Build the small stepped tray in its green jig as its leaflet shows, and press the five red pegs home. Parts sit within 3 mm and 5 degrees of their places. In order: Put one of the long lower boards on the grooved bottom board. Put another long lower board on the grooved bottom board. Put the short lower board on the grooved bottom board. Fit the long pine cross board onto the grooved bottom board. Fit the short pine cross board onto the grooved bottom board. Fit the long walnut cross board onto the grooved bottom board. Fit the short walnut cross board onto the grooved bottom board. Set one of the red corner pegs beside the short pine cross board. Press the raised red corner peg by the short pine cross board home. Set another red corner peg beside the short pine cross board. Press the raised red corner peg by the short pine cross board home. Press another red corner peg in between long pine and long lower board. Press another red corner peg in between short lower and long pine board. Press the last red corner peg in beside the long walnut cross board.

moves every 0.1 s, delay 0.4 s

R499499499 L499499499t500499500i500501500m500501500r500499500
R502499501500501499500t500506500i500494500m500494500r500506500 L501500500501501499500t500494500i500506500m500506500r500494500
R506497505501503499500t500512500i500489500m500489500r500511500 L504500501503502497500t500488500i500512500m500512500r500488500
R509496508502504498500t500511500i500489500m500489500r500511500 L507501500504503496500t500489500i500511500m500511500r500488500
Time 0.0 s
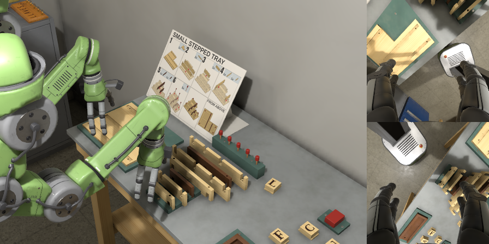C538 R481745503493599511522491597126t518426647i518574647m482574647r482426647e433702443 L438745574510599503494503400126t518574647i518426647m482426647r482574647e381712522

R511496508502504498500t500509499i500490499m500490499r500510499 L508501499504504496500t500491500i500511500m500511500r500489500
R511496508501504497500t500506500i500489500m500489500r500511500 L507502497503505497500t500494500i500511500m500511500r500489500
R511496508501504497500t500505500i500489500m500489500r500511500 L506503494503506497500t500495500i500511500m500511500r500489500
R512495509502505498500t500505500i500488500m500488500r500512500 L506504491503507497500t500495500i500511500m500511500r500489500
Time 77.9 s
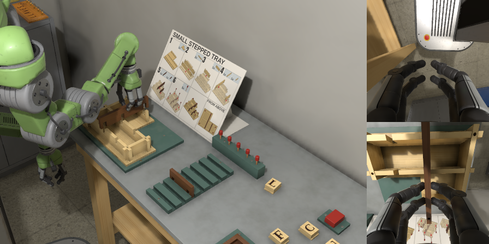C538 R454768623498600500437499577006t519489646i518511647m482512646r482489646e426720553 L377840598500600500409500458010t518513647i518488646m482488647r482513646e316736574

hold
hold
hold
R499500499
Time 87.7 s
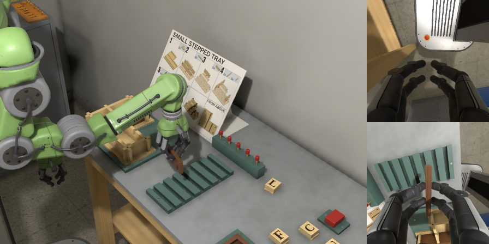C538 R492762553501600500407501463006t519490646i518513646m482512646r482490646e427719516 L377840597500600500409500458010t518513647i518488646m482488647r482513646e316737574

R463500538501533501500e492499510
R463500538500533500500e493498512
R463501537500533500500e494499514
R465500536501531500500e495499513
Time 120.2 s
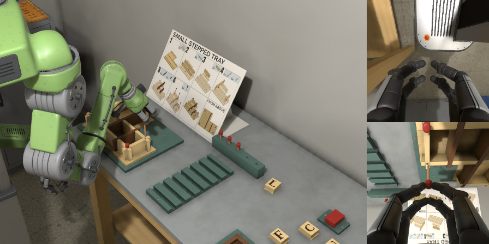C538 R473758591537588531436500577008t518490647i518514646m482505645r482495645e430740507 L382840587500600500418500442010t518513647i518488646m482488647r482513646e326737553

R500505499t500516492i501475488
Ri501475488
R500501500i501475488
Ri501475488
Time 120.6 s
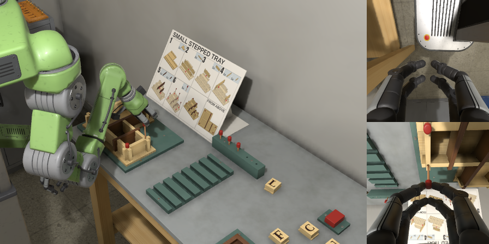C538 R473760591538587531436501577008t518490647i518514646m482505645r482495645e429741506 L382840587500600500418500442010t518513647i518488646m482488647r482513646e326737553

Ri501475488
R500501499i501475488
R500503499i501475488
R500506500i501475488
R500507500i502475488
R500507500i502475488
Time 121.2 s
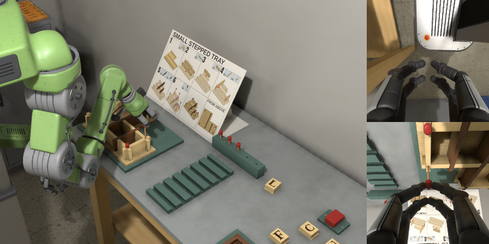C538 R473761591538587531436501577008t518490647i518514646m482505645r482495645e429741506 L382840587500600500418500442010t518513647i518488646m482488647r482513646e326737553

R500507499i502475488
R500506499i502475488
Ri502475488
Rt500517492i502474487m500480489r500520489
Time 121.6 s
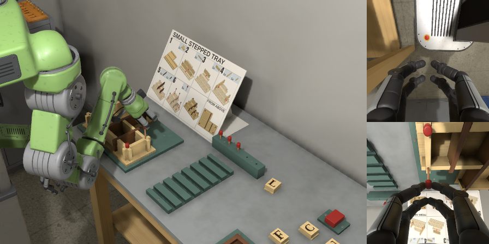C538 R473763591538587531436501577008t518490647i518514646m482505645r482495645e429742505 L382840587500600500418500442010t518513647i518488646m482488647r482513646e326737553

Rt500520490i502470484m500476486r500524486
Rt500523488i502466480m500472482r500528482
Rt500516492i501475488m500480489r500520489
Rt500504499i500494498m500495498r500505498
